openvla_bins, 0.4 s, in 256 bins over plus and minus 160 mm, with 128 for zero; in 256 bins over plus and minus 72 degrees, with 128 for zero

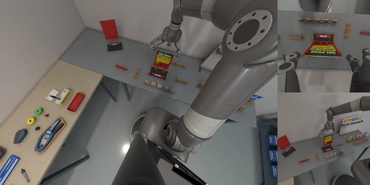R 199 -304 679, 0 36 93, -93 -34 13, 152, tips 0 -89 176, 30 120 161, 0 86 178, -30 121 160. Base. Camera 816, 0 -36 -93

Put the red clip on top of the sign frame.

128 123 114 128 128 128 255 128 128 128 128 129 128 128 128 128 128 128 128 128 128 128
